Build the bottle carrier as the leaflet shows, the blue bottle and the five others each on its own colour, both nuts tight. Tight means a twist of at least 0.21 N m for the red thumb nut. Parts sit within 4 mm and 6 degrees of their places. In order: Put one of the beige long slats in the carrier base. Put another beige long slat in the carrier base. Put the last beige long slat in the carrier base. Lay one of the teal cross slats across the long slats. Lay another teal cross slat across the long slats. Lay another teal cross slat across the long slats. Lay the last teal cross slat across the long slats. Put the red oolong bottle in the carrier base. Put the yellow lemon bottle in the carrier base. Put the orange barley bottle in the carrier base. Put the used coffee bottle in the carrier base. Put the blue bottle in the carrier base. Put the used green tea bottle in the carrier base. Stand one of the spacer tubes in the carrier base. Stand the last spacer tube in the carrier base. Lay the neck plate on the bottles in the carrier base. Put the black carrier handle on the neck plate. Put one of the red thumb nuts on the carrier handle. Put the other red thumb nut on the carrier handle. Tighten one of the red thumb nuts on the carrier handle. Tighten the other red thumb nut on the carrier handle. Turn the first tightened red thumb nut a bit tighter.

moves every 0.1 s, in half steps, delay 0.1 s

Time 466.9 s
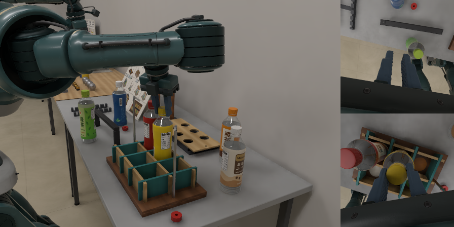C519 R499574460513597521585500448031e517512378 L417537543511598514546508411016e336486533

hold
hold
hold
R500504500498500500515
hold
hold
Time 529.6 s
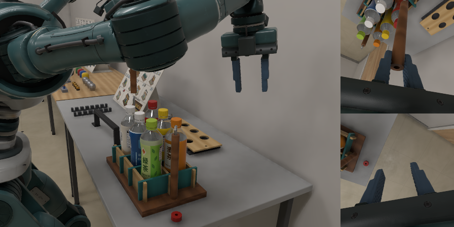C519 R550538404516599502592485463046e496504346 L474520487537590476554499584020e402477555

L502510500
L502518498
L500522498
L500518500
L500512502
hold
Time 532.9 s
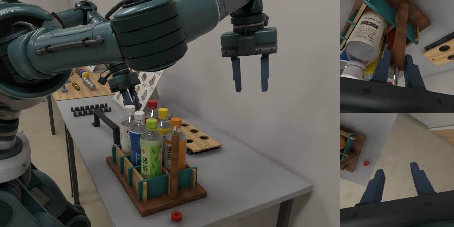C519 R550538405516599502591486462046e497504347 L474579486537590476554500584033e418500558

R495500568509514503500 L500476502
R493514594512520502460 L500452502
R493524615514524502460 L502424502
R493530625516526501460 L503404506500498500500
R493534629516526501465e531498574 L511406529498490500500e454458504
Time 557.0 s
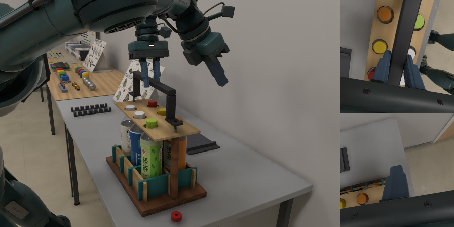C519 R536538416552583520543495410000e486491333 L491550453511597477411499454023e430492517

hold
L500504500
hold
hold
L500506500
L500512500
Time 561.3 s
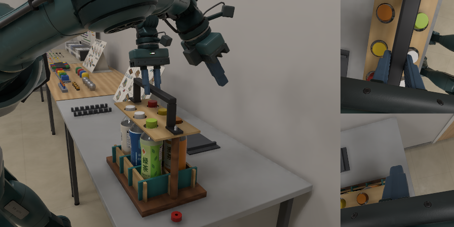C519 R536538416552583521543495410000e486491333 L491555453511596476411499454023e430494518

L500508502
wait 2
L500502500500500498500
L500498500500500500500
hold
L498498498500498500500
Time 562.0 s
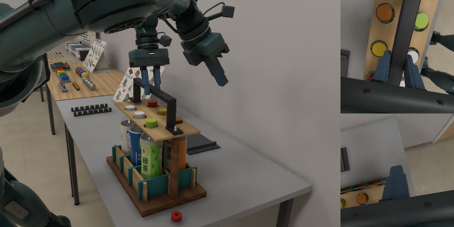C519 R536538416552583520543495410000e486491333 L491555453511596476411499454023e430494518

hold
L498500500
L498500500498498500500
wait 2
L498502500
hold
L500504500
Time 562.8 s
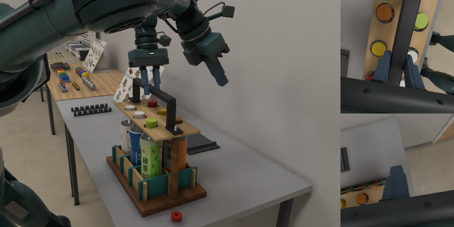C519 R536538416552583520543495410000e486491333 L490555453512596476411500454023e430494518

L500506502498500500500
L500508502
hold
hold
L500502500
L502498500500500500500
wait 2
L502500498
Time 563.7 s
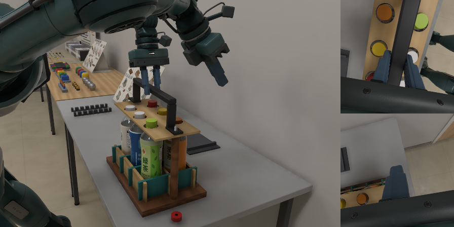C519 R536538416552583520543495410000e486491333 L491555453512596477411500454023e430494518

hold
L502500500498500500500
L500500500
L500502500
L500502500500500498500
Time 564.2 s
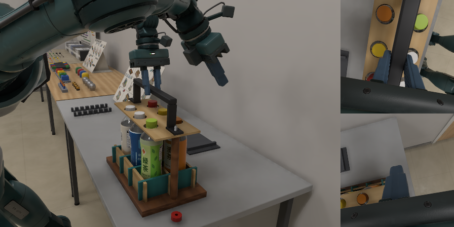C519 R536538417552583520543495410000e486491333 L491555453512596476411499454023e431494518

L500504500
L500504500
L500504500
hold
hold
L500502500502500502517
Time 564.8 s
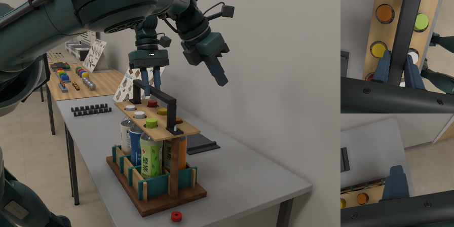C519 R536538417552583520543495410000e486491333 L491555453513596475411500454023e430495519

hold
L500502500500500500500
hold
L500488500e497488496
L500466500
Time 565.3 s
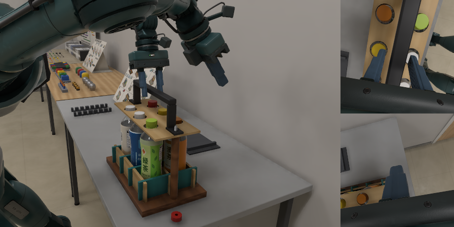C519 R536538416552583520543495410000e486491333 L491556453512596475411500454040e430494518

L498448502
L497446509500502500500
L490456528502508502510
L479476556504518501500
L468492586504526501500
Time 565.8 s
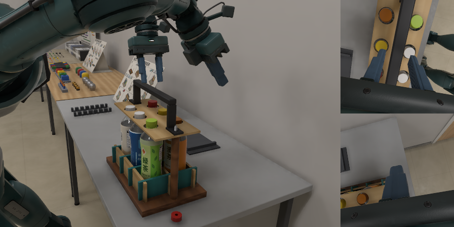C519 R536538416552583521543495410000e486491333 L489544457511596476409500458047e426490521

L458502611507534503500
L454512625507536503500e439516561
L452522628509538503500
L452536626509538503500
L455550621509536503500
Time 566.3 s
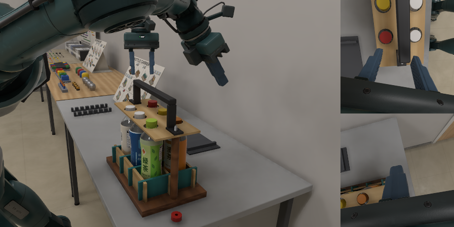C519 R536538416552583521543495410000e486491333 L479547486503598479401501487050e410496537

L459564616508534501500
L462574610506534501500
L462584602506532501500
L466590597506528499500e455538524
L467596593508528499500e463536518
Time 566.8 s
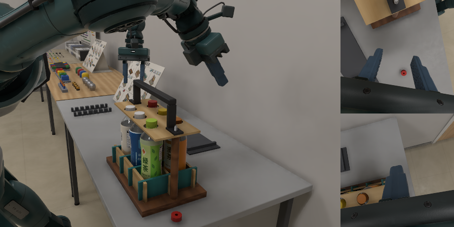C519 R536538416552583521543495410000e486491333 L469565515498599485402500517050e397507546

L470600588506526499500e470536513
L471606584506526499500
L471606582506524497500
L471606580506524497500
L471606580506524497500
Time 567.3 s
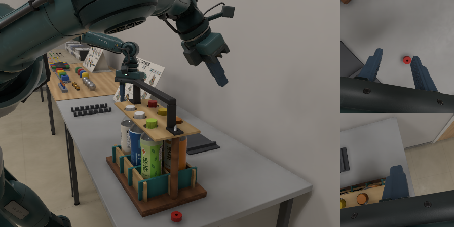C519 R536538416552583521543495410000e486491333 L461592538497599490408501539050e390518548

L474604573506522497500
L478596562504518497500
L485580545502514498500
L493560521
L501538506502502500500
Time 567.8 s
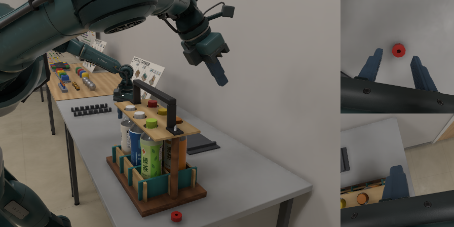C519 R536538417552583520543495410000e486491333 L456616553497600493416501554050e391528547

L502518500
hold
hold
hold
L500512500e502498498
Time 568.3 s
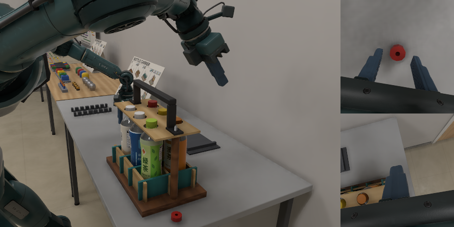C519 R536538416552583520543495410000e486491333 L456620553497600494416501554050e392529547

L498524500e510504496
L498530498
L500528498
L500516500
hold
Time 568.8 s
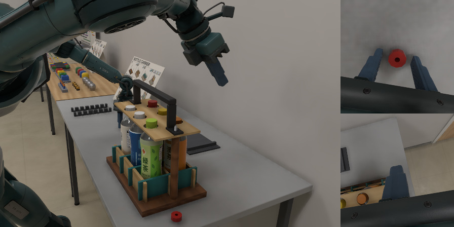C519 R536538416552583520543495410000e486491333 L456626553497600493416501554050e394532546

hold
L500500500500500498460
L500500500500500498460
L500502500500500500460
L500500500500500500463
hold
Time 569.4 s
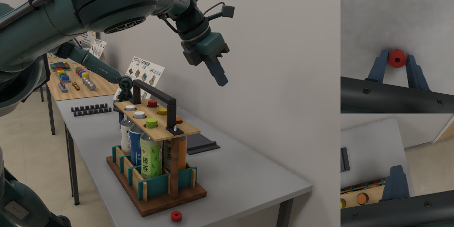C519 R536538416552583520543495410000e486491333 L456626553498600493416502554029e394532546

hold
L500498500
L500486500
L500472500
L500460500
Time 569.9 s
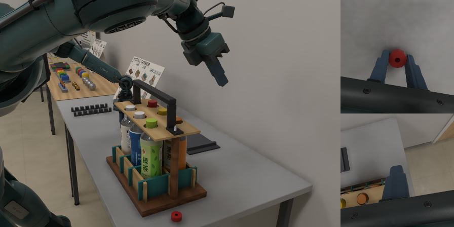C519 R536538416552583520543495410000e486491333 L456623553498600493416502554029e393530546

L500454500
L500456500
L500464500
L500480500
hold
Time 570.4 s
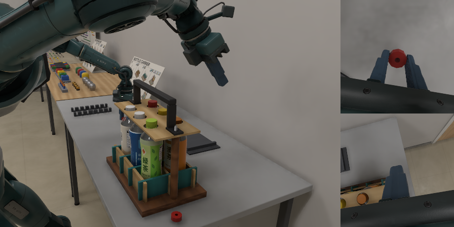C519 R536538416552583520543495410000e486491333 L456614553498600494416502554029e390526548

L500500500
hold
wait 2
R498498500500492500500
R498496502500482502500
R496500501500474502500
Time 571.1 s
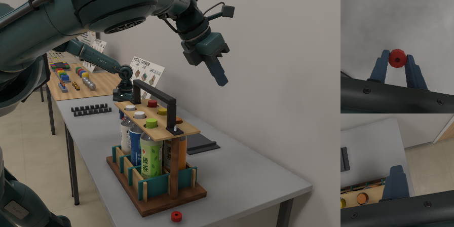C519 R536537417551583522547495412000e486492332 L456614553498600493416502554029e390526548

R494508499500472502540
R485526496500462502540
R477548494499452504540
R467580487499446504540e486546462
R461606484499442504532e484548462
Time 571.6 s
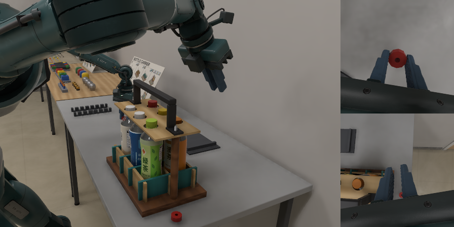C519 R532544416539584538574496432023e483500324 L456614553498600493416502554029e390526548

R457618483496442503500
R456620481496444503500
R456620479496444503500
R458620477496444503500
R458620477496444503500
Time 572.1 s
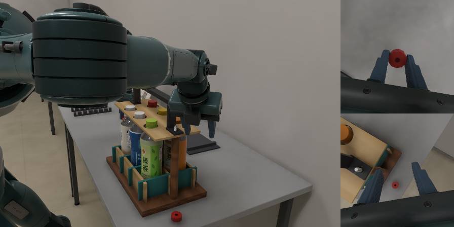C519 R521575411513586549597498477050e481512318 L456614553498600493416502554029e390526548

R458620479496444503500e514526514
R462622480496442501500e525526526
R468620481496440501500e531530539
R475612486496442501500e534540547
R484596490496448499500
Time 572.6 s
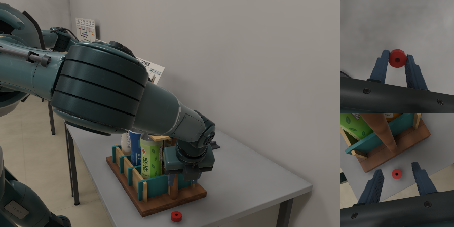C519 R511607405486588546596500528050e488520326 L456614553498600494416502554029e390526548

R491574495498466498500
R498550498
R500524500
hold
hold
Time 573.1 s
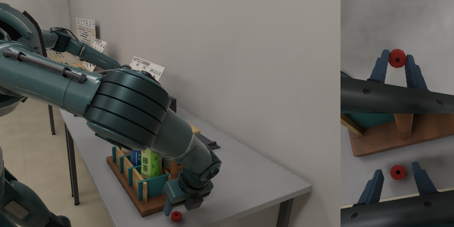C519 R509621405478588542588500547050e491526331 L456614553498600494416502554029e390526548

hold
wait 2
R500514498
R499526496500498500500
R500532498
R500528500
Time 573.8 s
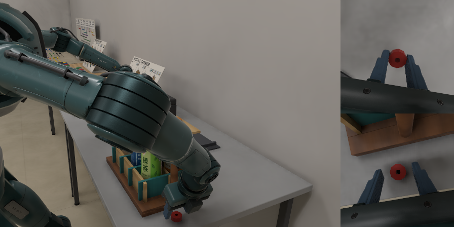C519 R509624404477588541588500547050e491528332 L456614553498600494416502554029e390526548

R500518500
hold
R500502500500500500460
R500502500498500500460
R500502500498500498460
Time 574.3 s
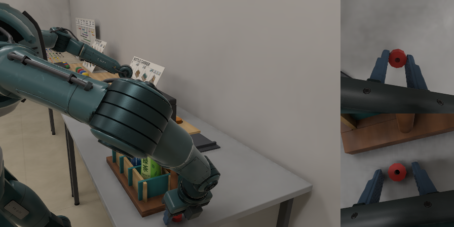C519 R509627404477588541588501547050e491529333 L456614553498600494416502554029e390526548

hold
hold
R502502500502500500460
R502502502502500500461
hold
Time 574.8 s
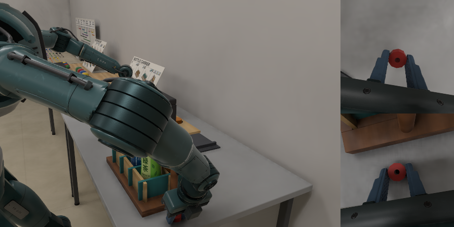C519 R509627404477588541588500547028e491529333 L456614553498600494416502554029e390526548

R500500502
R500488500
R500472500
R500458500
R500454500
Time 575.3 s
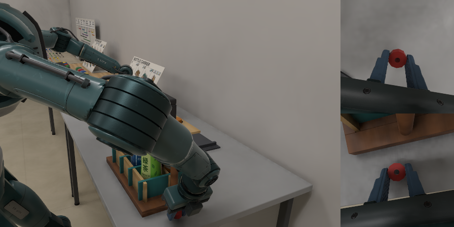C519 R509622404478588541588500547028e490527331 L456614553498600493416502554029e390526548

R500456500
R500464502e496476490
R500480500
hold
R500500500
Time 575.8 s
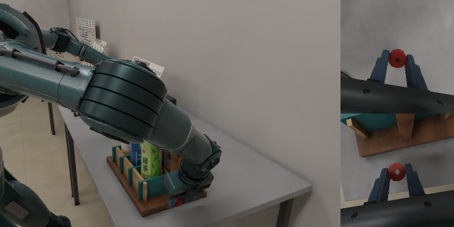C519 R509615404478588541588500547028e490523329 L456614553498600493416502554029e390526548

hold
R500496500 L500496498
R500478500 L503482491500496500500
R500452500500498500500 L507464479500492500500
R498422502500496500500 L513446457500486500500
R499396506500494500500 L517434434500478502500
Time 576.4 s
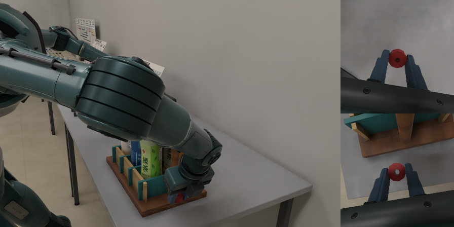C519 R509608404477588541588500548028e488519326 L457609550498600494414502551029e388523548

R500378512500492502500 L523424419500472502500
R499372516498492502500e493460493 L527422408500470500500e515460495
R498370525500490500500e498458502 L529422404500468500500
R496372535500488500500e507458515 L527422404500466500500
R495384545500486502500e517464532 L527420404498466500500
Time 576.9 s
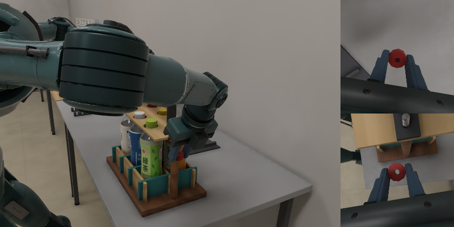C519 R509576409475589539584500554028e486509324 L462589528499600494404501527029e393513547

R497402553500484502500e523464543 L527420404498468500500
R495440556500482500500e527470550 L527422404498468500500
R494478550500480500500 L527422404500466500500
R497512531500486500500 L525426407500466500500
R500530512500492500500 L526432411500470502500
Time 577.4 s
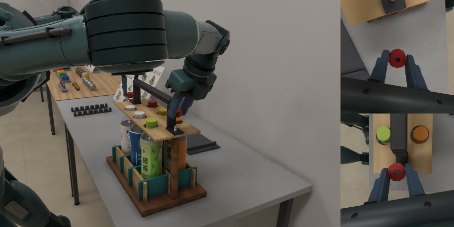C519 R507559421468589534574501567028e492504336 L469568503501600494400501497029e404503542

R500524502 L522448423498474500500
R500510500 L518470440498478500500
L509500466
L504520485500496500500
L502520498
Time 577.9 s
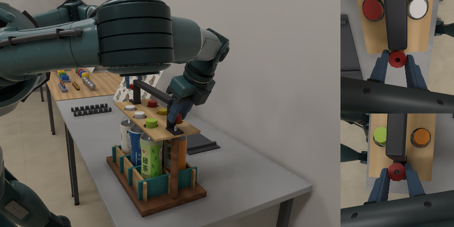C519 R508563422468589534573501568028e493505336 L473560488501600494402500479029e412500537

hold
hold
L498500500
R500502500 L498502500
R500510500 L498510500
R500518498 L498520500
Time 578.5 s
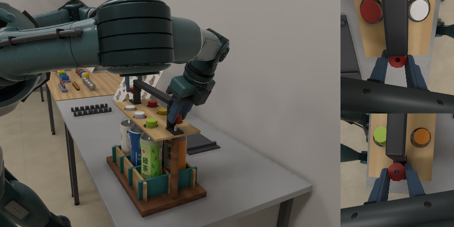C519 R508563422468589534573501568028e493505336 L473562488501600494402500479029e412501537

R500522498 L498522500
R500520500 L500518500
R500512500 L500512500
hold
L500500500
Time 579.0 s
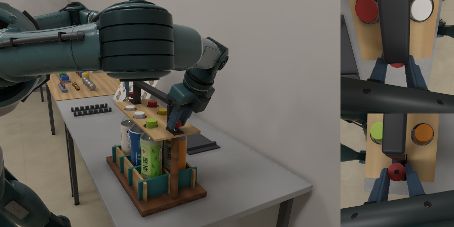C519 R508568422468589534573501568028e493507336 L473567488501600494402500479029e413503537

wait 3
R500504500 L500504500
R500508500502500502510 L500508500500500500510
R500508500502500502508 L500508500500500500507
R500502500500500500500
hold
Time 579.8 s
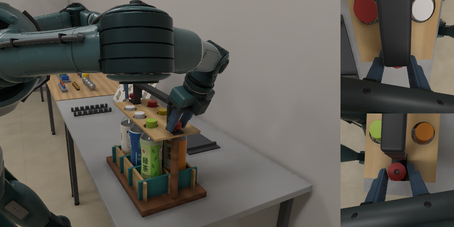C519 R508569422467588534573501568036e493507336 L473568488501600494402500479036e413503537

R500500500498496498500 L500500500500494500500
R504502497490478488500 L500500502500474500500e498490498
R506500497480458477500 L498500502500452498500
R506500497477448469500e514468548 L496500503500442498500
R508500497480446467500 L496500503500438500500
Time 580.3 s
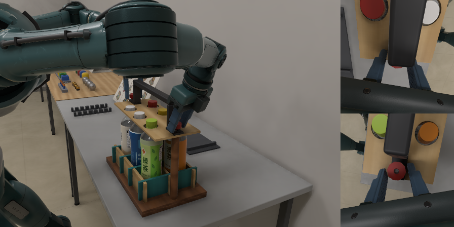C519 R508569421472594520558500582036e495503343 L472568488503600494410500457036e412501537

R508500499484446466500 L498500500500438500500
R508500499487450468500 L496500501500438500500
R504500499490468477500 L496500501500438500500
R502500502496488490500 L496500499500440500500
L495500497500440500500e499486496
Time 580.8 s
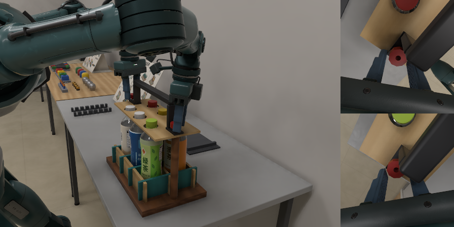C519 R510569421493600501522501597036e496499349 L471568488506600496446500416036e411500537

R500500500500500502490 L495500497500442500490
R498500500500498500500 L498500498500460500500
R500500500500504500500 L500500500500490500500
R500500498500546500500e495488493 L500500502500544500500
R497500494500592500500 L501500506500592500500
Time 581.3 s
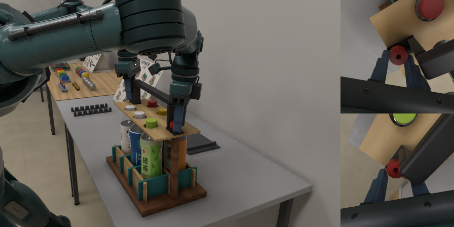C519 R510569421493600501526501597036e496499348 L471568488507600498473500404027e411498537

R495500493500616500500 L503500506500616500500
R493500497502620500500 L505500505500622502500e504514501
R493500497500622500500 L507500505500622500500
R492500499500622500496e493482495 L507500503500622500500
R492500501500622500500e492474501 L508500501500622500500
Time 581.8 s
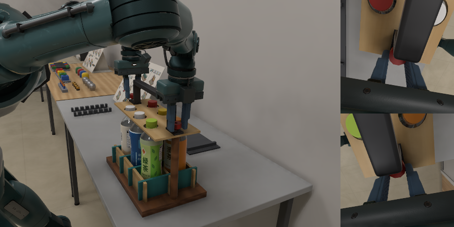C519 R508569419497600506596501527028e494496345 L472568489502600494403500474027e412503538

R494500503500606500510 L506500499500606500508
R500500502500526500507 L502500500500526500500
R504500501500438500500 L496500501500438500500
R506500501500390500500 L492500501500390500500e487482504
R506500501500380500500 L492500499500380500500
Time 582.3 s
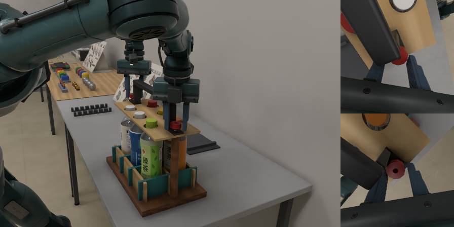C519 R508569420499600506600501505035e494495345 L473568490500600493400500496035e412503538

R509500503500380500500e507514507 L493500497500380500500
R507500503500380500500e506508511 L493500495500380500500
R505500505500380500500 L495500495500380500500
R503500506500386500490 L497500492500386500490
R503500504500424500500 L499500494500426500500
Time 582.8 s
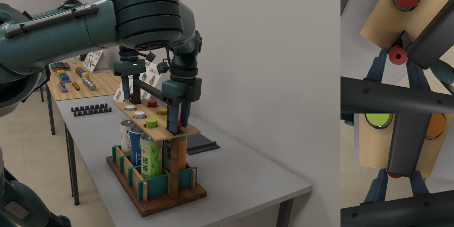C519 R510569420493600502543501590035e496499348 L471568489506600497456500410035e411499537

R502500502500476500500 L500500498500476500500
R500500498500542500500 L500500502500540500500e496500503
R497500494500592500500e492486487 L501500506500592500500
R497500494500616500497 L503500506500618500500
R495500495500620500500 L505500505500622500500
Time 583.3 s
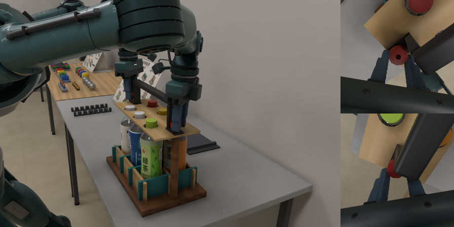C519 R509569420494600504560501580028e495497347 L471568489505600496439500421028e410500538

R493500497500622500500e492486489 L507500505500622500500
R494500499500622500500 L507500503500622500500
R494500501500622500500 L508500501500622500500e515510493
R494500501500606500508 L506500499500604500508e517508491
R500500502500526500500 L502500500500524500500
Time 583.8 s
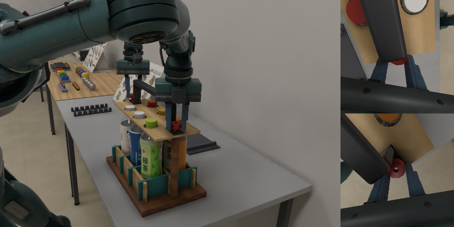C519 R508569419500600506599501485029e493494345 L473568489499600494401500517028e413504537

R504500499500438500500 L496500501500438500500
R506500499500390500500e504512499 L492500501500390500500e485484507
R506500501500380500500 L492500499500380500500e485480505
R507500503500380500500 L493498497500380500500e490482502
R507500503500380500500 L493500495500380500500
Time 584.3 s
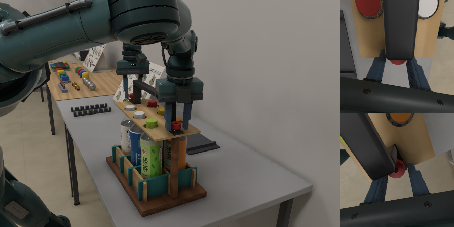C519 R509569420496600505589501546036e495497346 L472568489503600494411500455036e411501538

R505500505500380500500 L495500493502380500500
R503500508500386500489 L495500493502388500490e503478491
R503500506500426500500 L499500496500426500500
R502500500500476500500 L500500498500476500500
R500500498500540500500e494488491 L500500502500540500500
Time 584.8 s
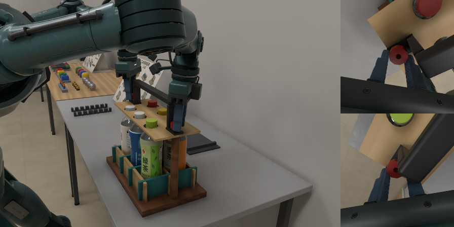C519 R510569421492600501522501597027e496500349 L471568488506600499476500403028e411498537

R499500494500592500500 L503500506500592500500
R497500494500618500500 L505500505500616500497
R495500495500620500500 L505500505500620500500
R493500497500620500500e492482489 L507500503500622500500e506514499
R493500497500622500500 L509500503500622502500
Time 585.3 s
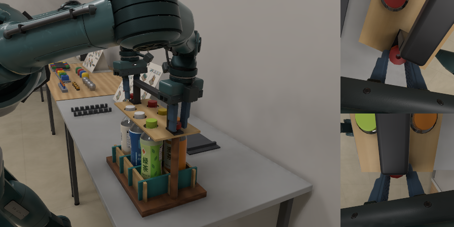C519 R509569420496600506588501548027e494496345 L472568489504600495411501454028e411502538

R494500499498622500500 L508500501500622502500
R494500501498606500509 L508500499500606500508
R500500500500526500500e498492502 L502500498500526500500e502498498
R504500499500438500500 L494500499500438500500
R506500499500390500500 L492498499500390500500
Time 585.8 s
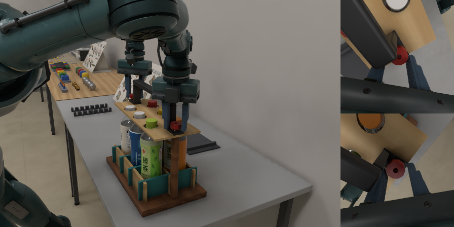C519 R508569420500600506599501485036e493494345 L473568489499600494401500517036e413503537

R506500501500380500500 L492500499500380500500
R507500503500380500500e508512509 L493500497500380500500e490478500
R507500505500380500500 L493500497500378500500
R505500505500380500500 L495500495500378498500
R503500508502388500500e507506515 L497500492500388498500
